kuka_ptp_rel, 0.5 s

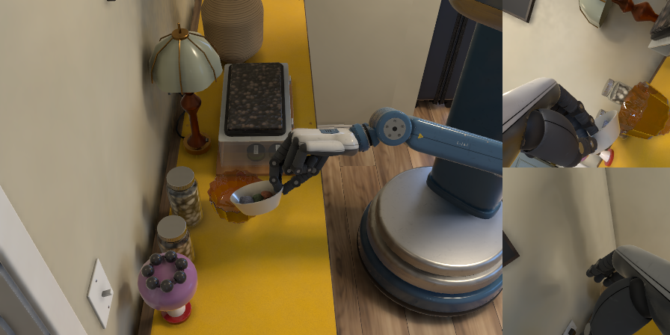R joints -11 142 6 143 -104 89 26, 525 -527 1386, 65 -39 -66, -51 -86 0, 136, tips 21 -15 175, 30 148 177, 6 149 178, -18 150 173, -40 147 146. L joints 29 13 -49 98 -5 -38 7, 805 -113 1036, 70 -7 -72, -46 72 -52, 0, tips 21 -58 176, 34 -75 178, 10 -77 178, -14 -61 80, -31 -59 72. Torso joints 563. Camera 1401 446 1972, -45 -51 -73, -72 69 -4

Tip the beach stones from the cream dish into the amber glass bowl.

R: PTP_REL {A1 0.13, A2 0.02, A3 0.02, A4 0.11, A5 0.08, A6 0.06, A7 0.04}
L: PTP_REL {A1 6.35, A2 -0.94, A3 -4.94, A4 -2.86, A5 3.33, A6 -4.40, A7 -3.80}
L: GRIP(0.6)
L: SET_index({index_x 0.0, index_y -1.2, index_z -0.1})
L: SET_middle({middle_x -0.7, middle_y 1.7, middle_z -1.0})
L: SET_ring({ring_x -0.9, ring_y -1.1, ring_z -1.0})
